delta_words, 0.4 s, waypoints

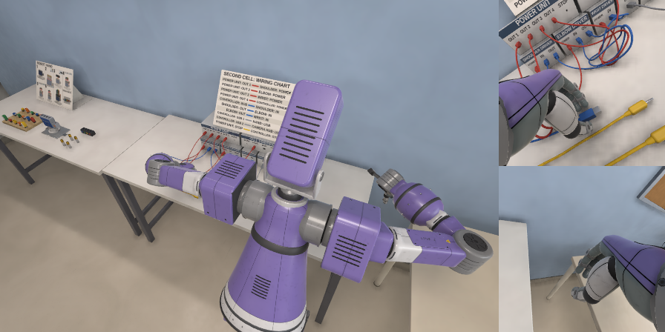R 546 921 745, -2 100 9, 90 -2 43, 25, tips 15 27 124, 24 67 125, 7 66 125, -10 41 66. L -343 1094 1041, 10 99 -5, -53 1 -85, 27, tips 15 -26 124, 23 -67 126, 6 -68 126, -10 -41 66. Base. Camera 1113, -2 69 72, 100 3 0

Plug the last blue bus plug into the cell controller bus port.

R right 0 open 1t500500500i500499500m500500500r500500500 L down 5 tipaway 0 open 1t500500500m501500500r500500499 B500500500
